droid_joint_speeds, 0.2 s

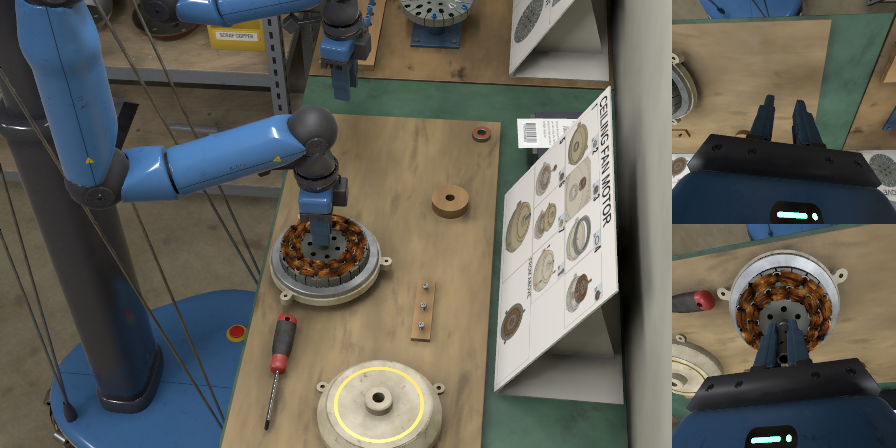R joints -19 -9 109 0 -100 16, 362 -120 103, 0 0 -100, -5 100 0, 15. L joints -7 -10 120 0 -110 -4, 361 179 159, 0 0 -100, 20 98 0, 28. Torso joints 828. Base. Camera 640 -1313 1436, -14 67 -73, 99 15 -6

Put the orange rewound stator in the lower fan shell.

[0.00, -0.01, -0.08, 0.00, 0.08, 0.00, 1.00, 0.00, 0.00, 0.00, 0.00, 0.00, 0.00, 0.70, 0.000, 0.000, 0.000, 0.00]
